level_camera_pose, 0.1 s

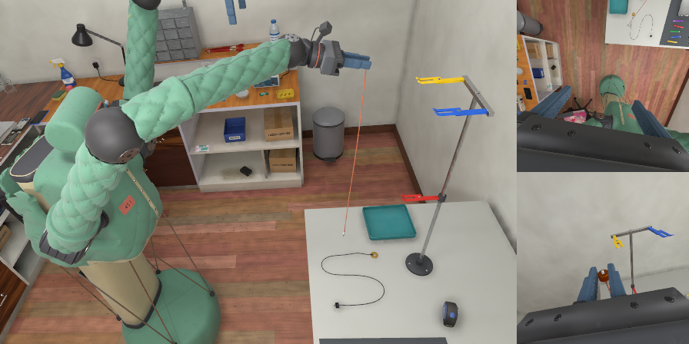R 231 496 915, 97 25 -5, -5 0 -100, 19. L -110 398 1123, 0 100 0, -20 0 -98, 110. Camera 2033, -8 69 72, 99 12 0
R558624479597525495495500400019 L472599531500600500480500402110

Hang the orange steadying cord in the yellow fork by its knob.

R561622477597524495495500400000 L473599531500600500480500402110
